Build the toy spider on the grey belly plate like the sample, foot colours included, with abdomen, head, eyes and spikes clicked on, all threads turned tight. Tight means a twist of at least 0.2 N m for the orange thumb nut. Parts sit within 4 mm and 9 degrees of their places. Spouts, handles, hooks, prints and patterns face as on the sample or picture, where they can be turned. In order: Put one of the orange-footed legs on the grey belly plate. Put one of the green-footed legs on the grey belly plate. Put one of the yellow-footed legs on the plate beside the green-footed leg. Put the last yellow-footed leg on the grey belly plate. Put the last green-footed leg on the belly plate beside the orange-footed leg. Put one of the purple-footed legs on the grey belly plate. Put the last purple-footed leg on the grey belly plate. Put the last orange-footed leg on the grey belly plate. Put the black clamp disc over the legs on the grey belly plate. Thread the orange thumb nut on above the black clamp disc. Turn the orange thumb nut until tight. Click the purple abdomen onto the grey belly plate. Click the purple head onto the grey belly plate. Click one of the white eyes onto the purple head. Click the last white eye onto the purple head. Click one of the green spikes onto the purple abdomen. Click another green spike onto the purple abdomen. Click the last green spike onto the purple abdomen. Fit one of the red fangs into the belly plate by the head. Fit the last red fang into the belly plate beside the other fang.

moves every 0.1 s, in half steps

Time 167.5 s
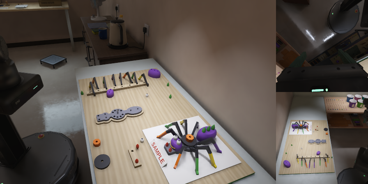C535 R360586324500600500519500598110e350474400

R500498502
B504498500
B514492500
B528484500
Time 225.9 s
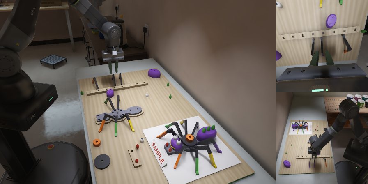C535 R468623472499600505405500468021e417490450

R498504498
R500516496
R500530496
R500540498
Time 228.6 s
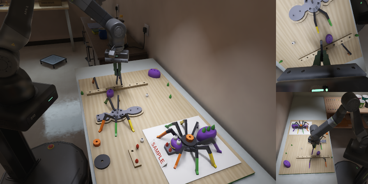C535 R477614447499600503400499509007e418485435

R526500418496538500500
R526502418498538500500
R528508418498538498500
R528520420496536498500
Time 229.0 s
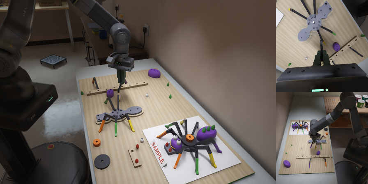C535 R483615429499600501407499537007e423486427

R524546429496532500500
R519564439498528500500
R510556463498518498500
R503538484
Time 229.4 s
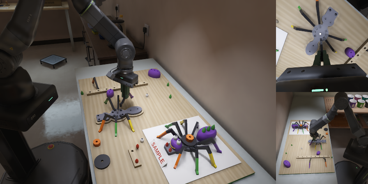C535 R488627416499600500417500556007e434493422

R498518496500502500500
hold
hold
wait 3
R498498502
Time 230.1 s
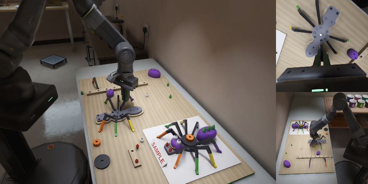C535 R488629416499600500417500556007e436494422

hold
hold
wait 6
R498502498
R498506498
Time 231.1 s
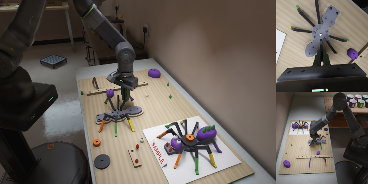C535 R488630416499600500417500556007e436494423

R498510500
R498510500
R498508500
R498506498
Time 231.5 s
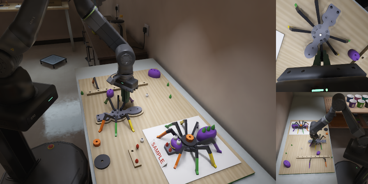C535 R488632416499600500417499556007e438496423

hold
R498500500
hold
hold
R498506498
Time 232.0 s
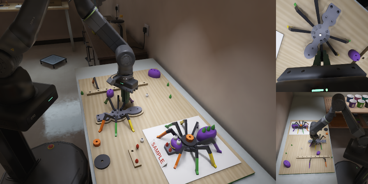C535 R488633416499600500417500556007e438496423

R498512498500500498510
R498508500
R498502500500500500500
hold
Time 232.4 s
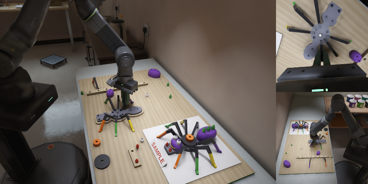C535 R488634416500600499417500556007e439497423

hold
hold
hold
hold
R498480500
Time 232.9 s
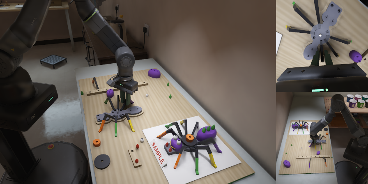C535 R488634416500600500417500556017e439497423

R498462500
R496450498
R498448500
R497466514500494500500
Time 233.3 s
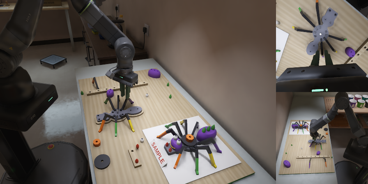C535 R488624416500600500417500556017e433492422

R492488533502486500500
R487498559502478500500
R484498581502468500504
R481498593502464500500
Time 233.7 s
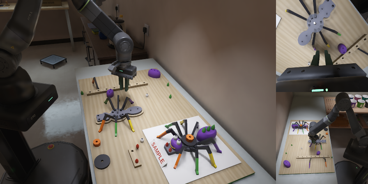C535 R485623431500600501408499538017e430491428

R481500597502462500500
R481500597504462500500
R481498595504462500500
R479498595504462500500
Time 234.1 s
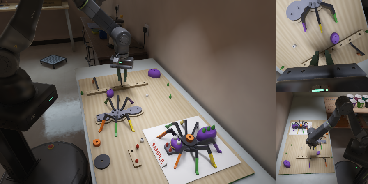C535 R482623450499600502401499513021e426491439

R479498595504464500500
R481498591504464500500
R483498585504466498500
R487498563504474498500
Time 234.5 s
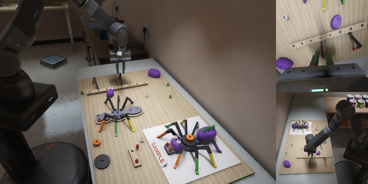C535 R477623473499600504401500483021e423493449

R492498538502484500500
R495498518
R496498504502498500500
R498498498
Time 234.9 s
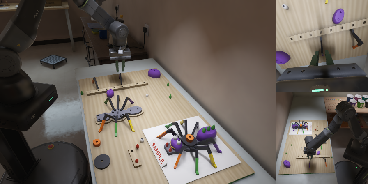C535 R477623477499600505402500478021e422494452

hold
hold
hold
R500510498
R500524498500502500500
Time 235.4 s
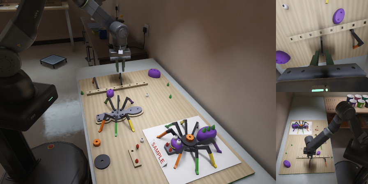C535 R477624476499600505402500478021e423494452

R500536498
R498544498
R498538498
R498528498
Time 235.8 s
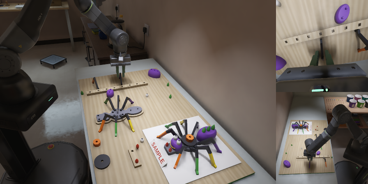C535 R477633476499600505402500479021e427499455

hold
R498502498
R498498498500500498479
hold
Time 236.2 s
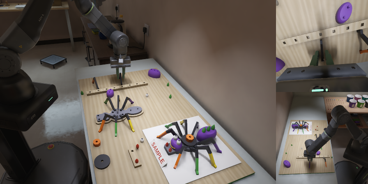C535 R477635476499600505402500479021e428500456

R498498500500500500500
hold
hold
hold
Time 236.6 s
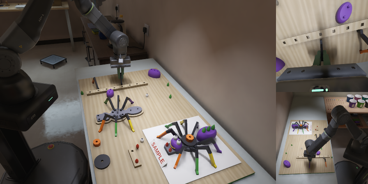C535 R477635476499600505402500479007e428500456

hold
hold
R500480498
R500460496500502500500
R499432486500508500500
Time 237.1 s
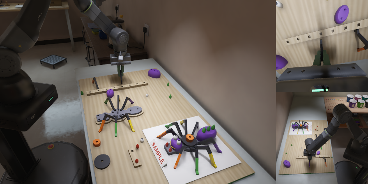C535 R477629476499600505402500480007e426498454

R503416476500516500500
R506430464498528502500
R507458454498536502500
R509480451498538502500
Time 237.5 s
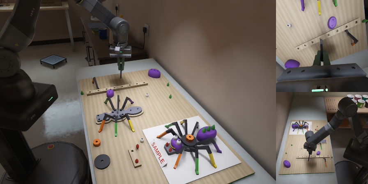C535 R479616467499600504400499503007e420490446

R509492449498538502500
R509498449498538500500
R509500449500536500500
R509498449500536500500
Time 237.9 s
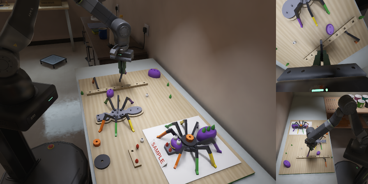C535 R482616457499600504405498531007e421488440

R509498449498538502500
R507500450498538502500
R509500449498538500500
R509498447498538500500
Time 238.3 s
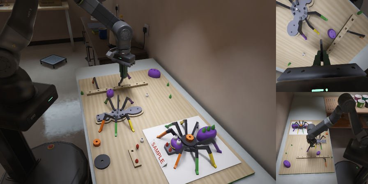C535 R484616446499600503418498558007e423488435

R507498450498538500500
R507498450498538500500
R509498449498538500500
R509498449500538500500
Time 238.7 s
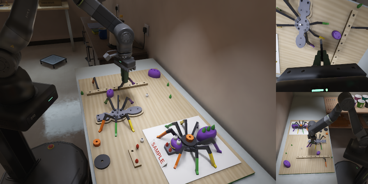C535 R486616434500600502439498579007e425488430

R509498451500536500500
R509498449498536500500
R507498450498538500500
R507498452498538500500
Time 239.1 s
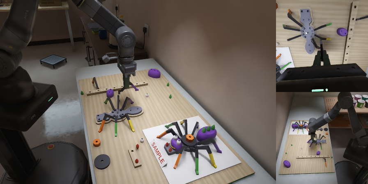C535 R489616423500600501464499593007e427488425

R509498451498538500500
R509498449500538500500
R509498449500538500500
R507498450498538500500
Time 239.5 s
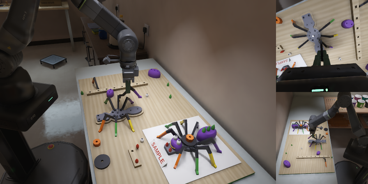C535 R491616414500600501490499599007e429489419

R507500452498536500500
R509506451498536500500
R509516451500536500500
R506538460500530500500
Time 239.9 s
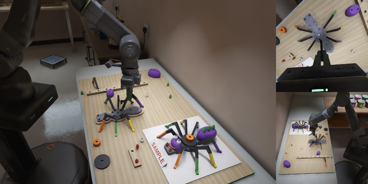C535 R493618403499600501518500598007e432490414

R504558472498522498500
R501554486498512498500
R498536496500504500500
R498516500
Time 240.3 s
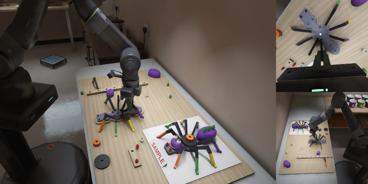C535 R494629399500600500528500596007e439496413

R498504500
R498500500
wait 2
R498502500
R498506500
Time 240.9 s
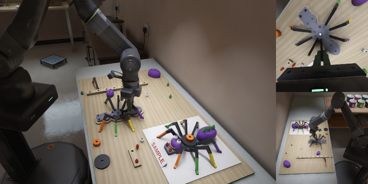C535 R494630399500600500528500596007e440497413

R498508500
R498508500
R498508500
R498506500
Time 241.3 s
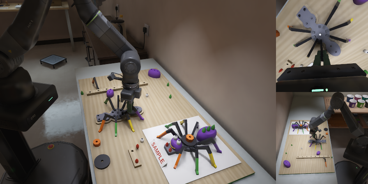C535 R494632399500600500528500596007e441498413

R498504498
hold
hold
hold
R498504500
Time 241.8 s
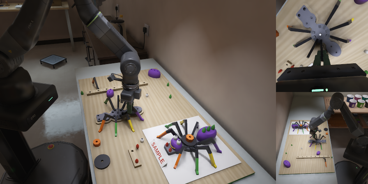C535 R494633399500600500528500596007e442499413

R498512500500500500510
hold
hold
hold
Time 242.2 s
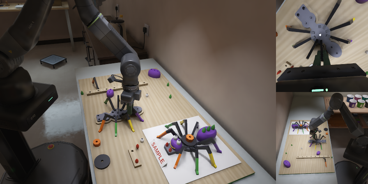C535 R494634399499600500528500596007e443500413

hold
hold
hold
hold
R500482500
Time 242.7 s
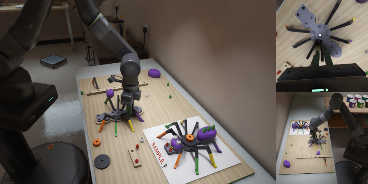C535 R494634399499600500528500596017e443500413

R500464500
R498450500
R496446502
R487464513500504500500
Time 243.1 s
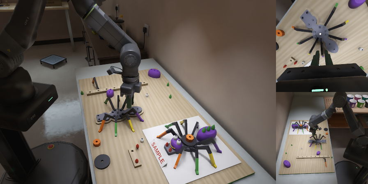C535 R494625399500600500528500596017e437494413

R475488527500510500500
R459498548502516500500
R444498567502522500504
R432498580502526502500
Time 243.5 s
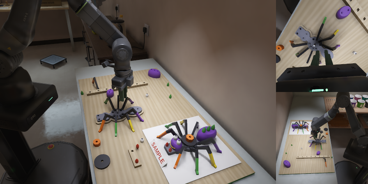C535 R484623412500600501542499591019e431490418

R431498584502528502500
R431500584502528502500
R429500584502528502500
R431498584502528502500
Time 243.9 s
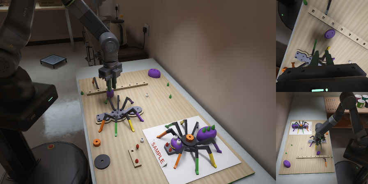C535 R468623431499600502561499579021e423486428

R429498584502528502500
R429498584502528502500
R431500584502528502500
R430500582502528502500
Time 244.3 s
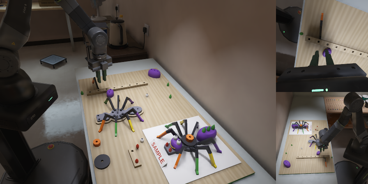C535 R453623450498600503576499565021e413483438

R432498580502526502500
R444498567502522502500
R457500550502518502500
R476500529502510502500
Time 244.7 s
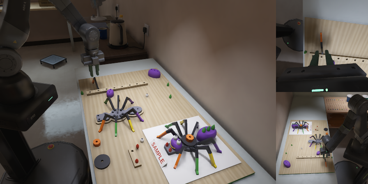C535 R442624463498600504585500552021e405482446

R491498511
hold
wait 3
R500500498
hold
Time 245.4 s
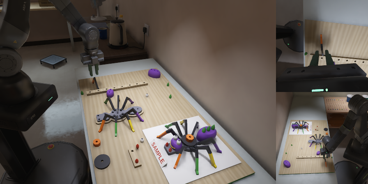C535 R441623464497600504586500552021e404482447

hold
hold
R498510498500502500500
R498524500
R498536500
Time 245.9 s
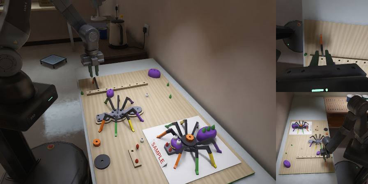C535 R441626464497600504586500551021e406483448

R500542498
R498538498
R498528498
R498514498
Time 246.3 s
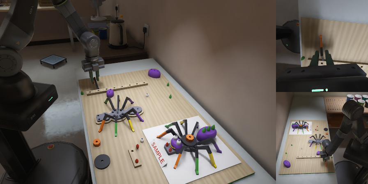C535 R441634464497600504586500551021e412489454

hold
hold
R500498498500500500479
hold
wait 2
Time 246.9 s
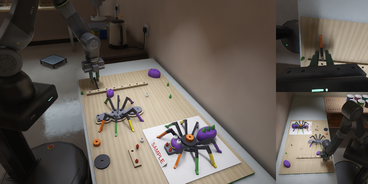C535 R441635464497600504586500551021e412489454

hold
hold
hold
hold
R500482500
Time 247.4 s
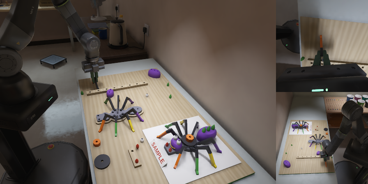C535 R441635464497600504586500551007e412489454

R500460498
R501432488500496500500
R507414476500490498500
R515424451500482498500
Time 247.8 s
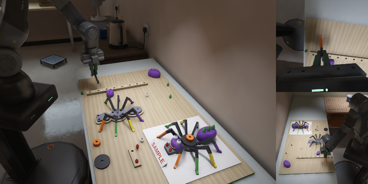C535 R443619460498600504583499556007e403480444

R526450426498472498500
R533476410498466498500
R537492404498464498500
R536500400498462498500
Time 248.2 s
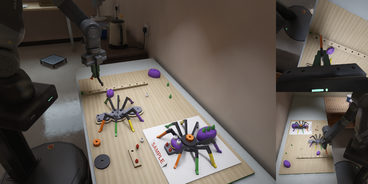C535 R450614441498600503566499575007e403477432

R536502400496462498500
R536500400496462496500
R536502400496462496500
R533512406496464498500
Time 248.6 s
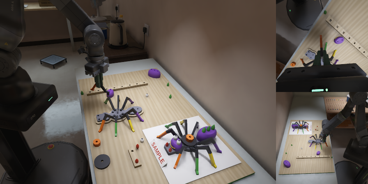C535 R458615419500600501542499591007e408477423

R530524418496468498500
R521548443498478498500
R512566467498488498500
R505560488
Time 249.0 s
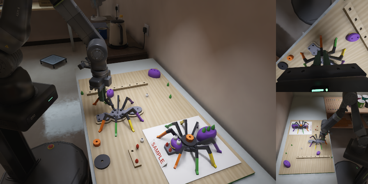C535 R462626408500600499528501596007e421483418

R500540498
R498518500500500500500
hold
hold
hold
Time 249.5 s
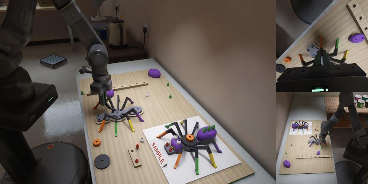C535 R463630408500600499528501596007e426486419

hold
R496500500
hold
R498498500
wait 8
